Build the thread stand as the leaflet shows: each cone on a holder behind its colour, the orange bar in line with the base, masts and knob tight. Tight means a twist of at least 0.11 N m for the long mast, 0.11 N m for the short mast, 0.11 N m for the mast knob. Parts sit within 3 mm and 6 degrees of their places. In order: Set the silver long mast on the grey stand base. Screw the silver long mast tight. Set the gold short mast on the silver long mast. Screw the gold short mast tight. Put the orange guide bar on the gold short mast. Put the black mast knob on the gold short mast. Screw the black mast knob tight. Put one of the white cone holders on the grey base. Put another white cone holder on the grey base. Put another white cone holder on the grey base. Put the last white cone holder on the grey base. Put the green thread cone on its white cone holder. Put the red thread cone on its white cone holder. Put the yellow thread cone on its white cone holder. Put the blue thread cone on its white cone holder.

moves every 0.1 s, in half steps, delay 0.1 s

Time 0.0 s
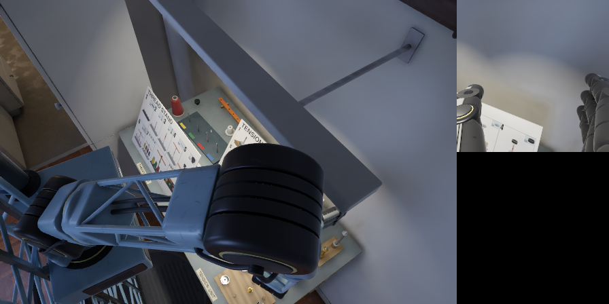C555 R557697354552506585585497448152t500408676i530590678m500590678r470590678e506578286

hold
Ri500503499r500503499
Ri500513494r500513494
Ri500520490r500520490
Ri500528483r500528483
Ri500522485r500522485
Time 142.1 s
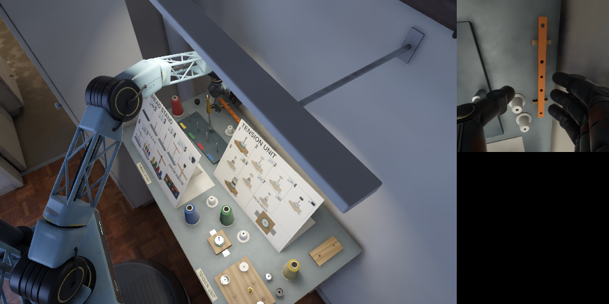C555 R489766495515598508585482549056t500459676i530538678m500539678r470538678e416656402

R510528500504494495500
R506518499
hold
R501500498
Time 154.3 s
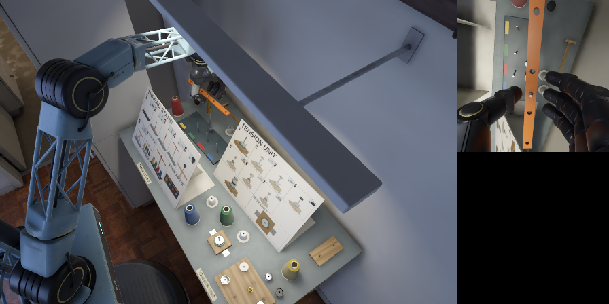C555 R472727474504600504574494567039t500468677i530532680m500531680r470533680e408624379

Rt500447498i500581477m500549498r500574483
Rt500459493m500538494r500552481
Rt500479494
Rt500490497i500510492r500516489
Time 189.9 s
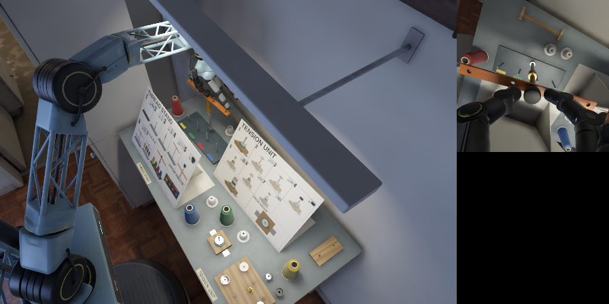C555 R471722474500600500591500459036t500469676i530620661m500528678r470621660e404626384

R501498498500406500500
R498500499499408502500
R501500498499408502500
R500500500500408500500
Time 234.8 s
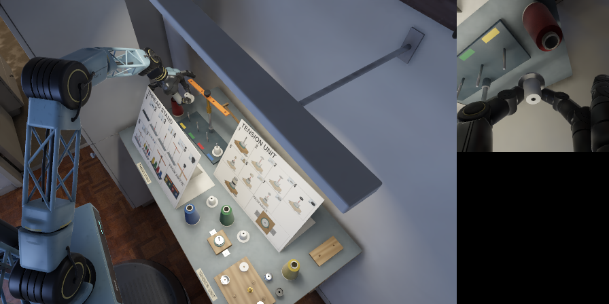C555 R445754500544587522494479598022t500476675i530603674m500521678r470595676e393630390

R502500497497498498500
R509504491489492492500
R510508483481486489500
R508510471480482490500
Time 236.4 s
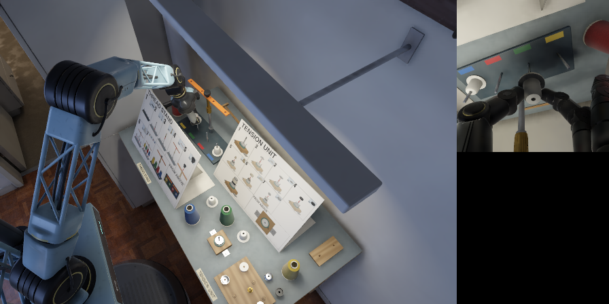C555 R456760474523596516474490596022t500476675i530603674m500521678r470595676e416623374

R501502498
R501500498499500502500
hold
hold
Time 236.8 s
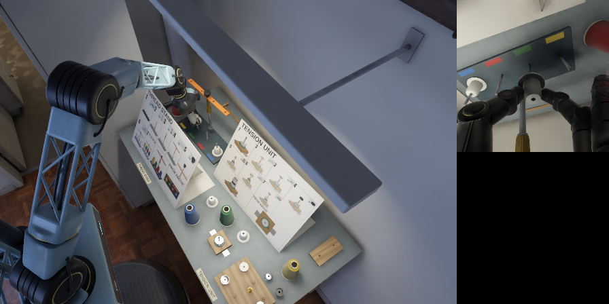C555 R456760474522596516475490596022t500476675i530603674m500521678r470595676e416623375

hold
R500502500500502500500
R501506498500504500500
R501508498500506500500
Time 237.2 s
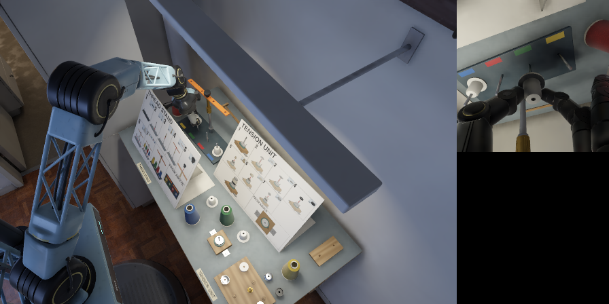C555 R456761474522596516475490596022t500476675i530603674m500521678r470595676e416623375

R501508498500506500500
R500508500501506498500
R500510500501506498500
R500500500500500500500
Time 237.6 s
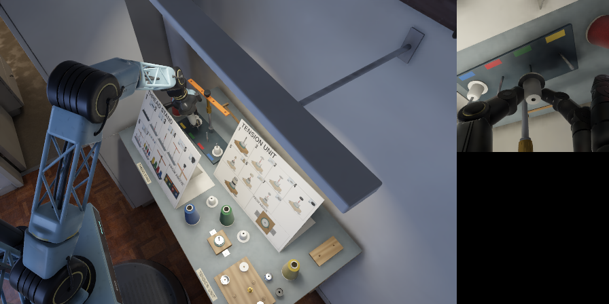C555 R456762474523596515480490597022t500476675i530603674m500521678r470595676e415624376

hold
hold
R497498500
hold
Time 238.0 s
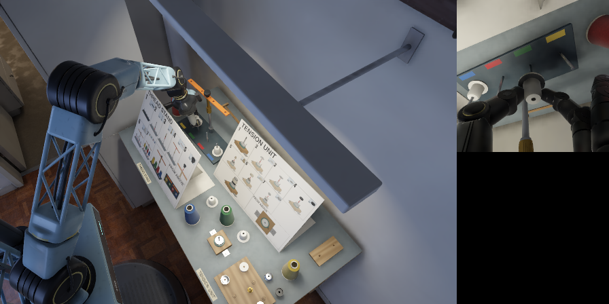C555 R456762474523596515479490597022t500476675i530603674m500521678r470595676e415624376

hold
R498500499500502500500
R500502500
R500504500
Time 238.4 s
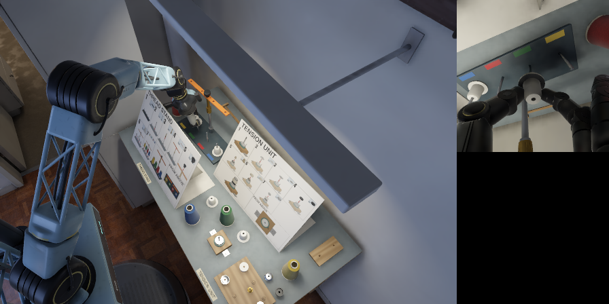C555 R456762474523596515480490597022t500476675i530603674m500521678r470595676e415624376

hold
R500504500
R498504499
R500504497
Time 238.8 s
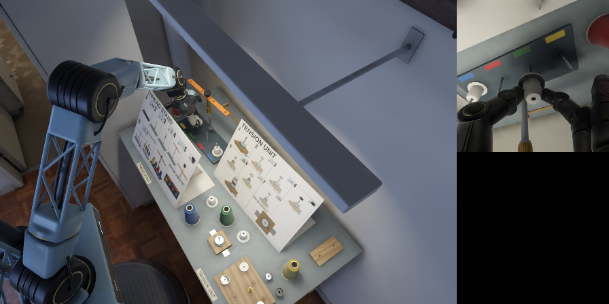C555 R456763474523596515480490597022t500476675i530603674m500521678r470595676e415624377

R501502498
hold
hold
hold
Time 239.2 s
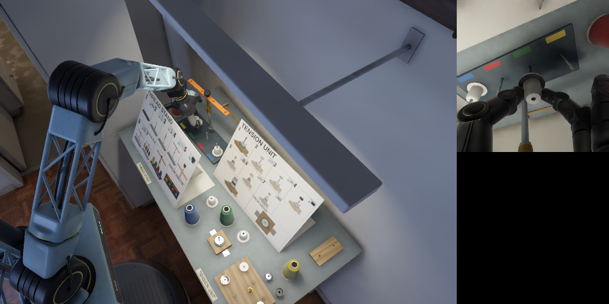C555 R456763474523596515480490597022t500476675i530603674m500521678r470595676e415624377

R498516499500510500500
R500534500500518500500
R499546502500522500500
R498546499500524500500
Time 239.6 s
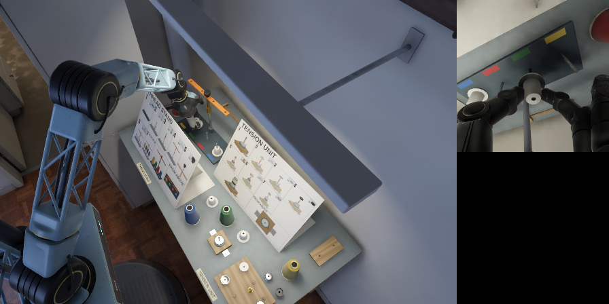C555 R456769474525596512491490599022t500476675i530603674m500521678r470595676e414628381

R498544499500524500500
R497542500500520500500
R498532499
R498518499
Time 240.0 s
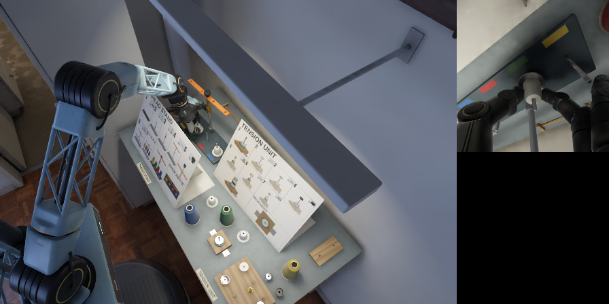C555 R456778474526596509504490599022t500476675i530603674m500521678r470595676e411633387

R498508499
R498506499500500500500
hold
hold
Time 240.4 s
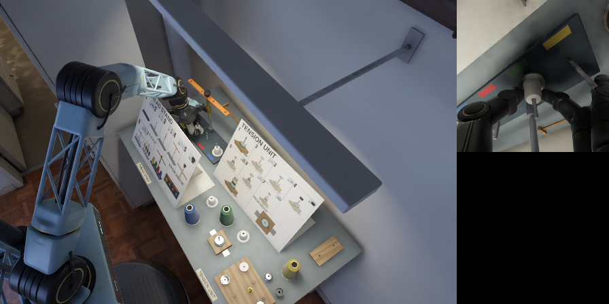C555 R456779474526596509504490599022t500476675i530603674m500521678r470595676e411633387

hold
Rt500506498i500503498m500491497
Rt500500499i500501500m500499500
Rt500499500m500501500
Rt500499500
Rt500499500m500500499
Rt500498500m500501500r500502499
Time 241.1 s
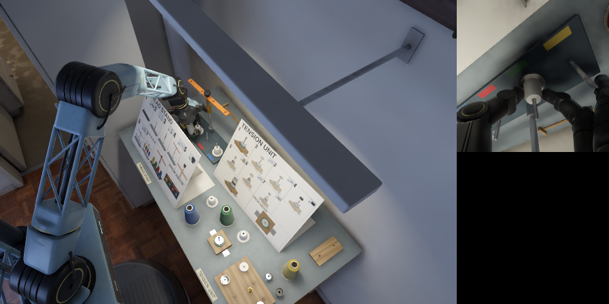C555 R456779474526596509504490599026t500475675i530603673m500524678r470595676e411633387

R500500500t500494500i500504497m500505500r500507497
Rt500494500i500513491m500507500r500518490
Ri500517488m500505500r500520488
Rm500502500r500518488
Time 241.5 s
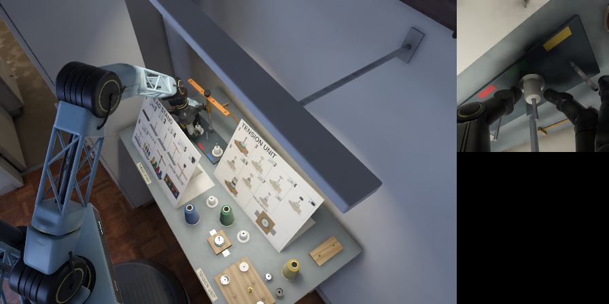C555 R456779474526596509504490599037t500469675i530614666m500529678r470610668e411633388

Ri500510492r500513490
Rr500509493
Ri500504496
hold
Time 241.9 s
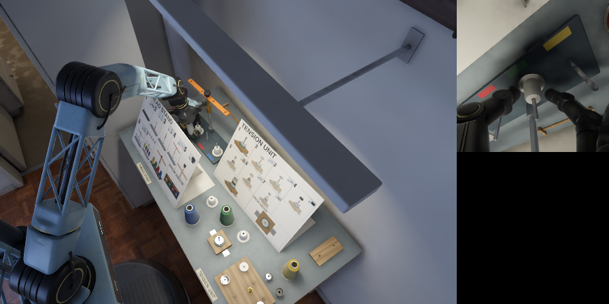C555 R456779474526596509504490599038t500468675i530623659m500530678r470624658e411633388

Ri500502498
R500494500i500504496
R501482498501496498500
R502472497504492498500r500500499
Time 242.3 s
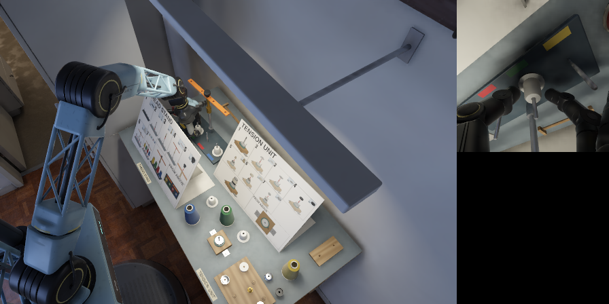C555 R456778474526596509504490599038t500468675i530621660m500530678r470624657e411633387

R504466495504488498500i500503497
R506462495505480496500r500501499
R508454496507472493500
R509450491507466490500i500503497
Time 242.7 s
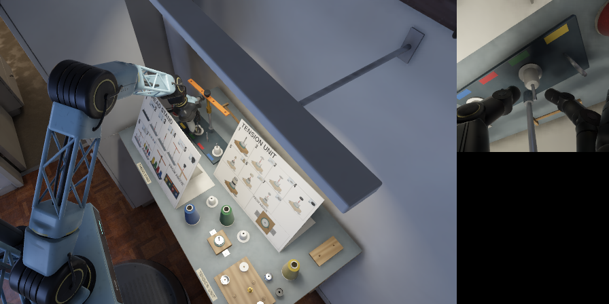C555 R457771473527595515492486599038t500468675i530621660m500530678r470625656e411628382

R511452491507462490500
R513462492508460489500
R517472487507458487500i500503497
R516478485504458488500
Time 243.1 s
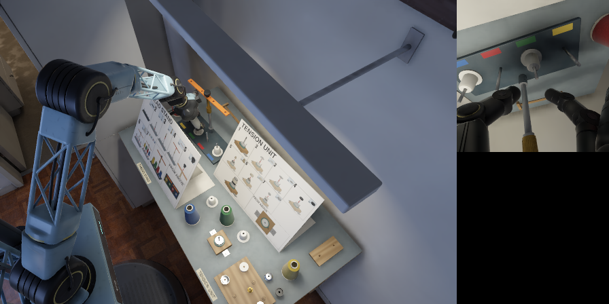C555 R460762472529591529463483591038t500468675i530620661m500530678r470625657e413620373

R524484478504458488500i500503497
R530486470503458490500i500503497
R533488462500462493500i500506494e556488444
R537488460498464496500e561490440
